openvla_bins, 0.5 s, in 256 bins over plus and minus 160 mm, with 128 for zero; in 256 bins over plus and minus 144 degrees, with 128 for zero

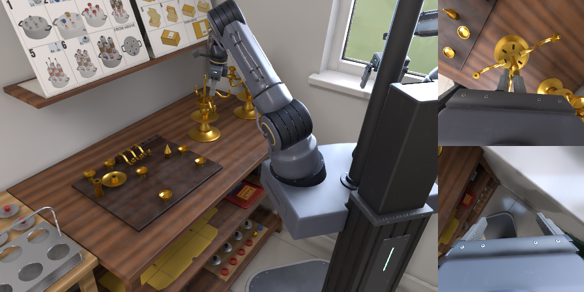R 578 -222 1285, -5 67 74, 100 -2 8, 110. L -26 -219 1435, -17 82 55, 11 -54 84, 11. Base. Camera 799, 3 -84 -54

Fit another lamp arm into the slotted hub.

128 128 128 128 128 128 255 127 129 129 128 128 128 0 128 128 128
